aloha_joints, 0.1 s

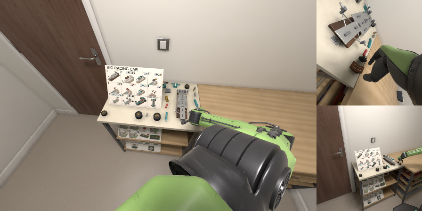R joints -32 54 108 -79 64, 258 -529 59, -36 -35 -87, 71 -71 0, 22, tips 15 21 125, 15 73 125, 6 44 74, -10 40 66. Torso joints 796. Base. Head -38 52. Camera 109 -46 744, 49 -38 -79, -61 -79 0
[-0.558, 0.941, 1.885, -1.377, 1.112, 0.23, 0.015, 0.021, 0.125, 0.015, 0.073, 0.125, 0.006, 0.044, 0.074, -0.010, 0.040, 0.066, 0.796, 0.000, 0.000, 0.000, -0.662, 0.908]

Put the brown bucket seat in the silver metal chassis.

[-0.559, 0.945, 1.894, -1.386, 1.114, 0.23, 0.015, 0.021, 0.125, 0.014, 0.073, 0.126, 0.006, 0.044, 0.074, -0.010, 0.040, 0.066, 0.768, 0.000, 0.000, 0.000, -0.662, 0.909]
